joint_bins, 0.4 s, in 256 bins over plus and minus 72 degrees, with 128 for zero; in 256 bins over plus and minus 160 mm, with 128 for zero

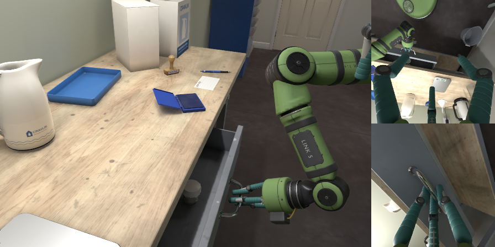R joints 92 22 -138 113 44 -99 62, 474 -264 50, 52 -66 -54, -41 36 -84, 19. L joints 142 -10 -133 38 -22 107 -143, 475 -6 483, 0 0 -100, 0 100 0, 102. Torso joints 622. Camera 820 153 594, -35 -78 -52, -92 39 4

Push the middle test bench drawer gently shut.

117 145 145 108 107 136 101 0 128 128 128 129 128 128 128 255 128
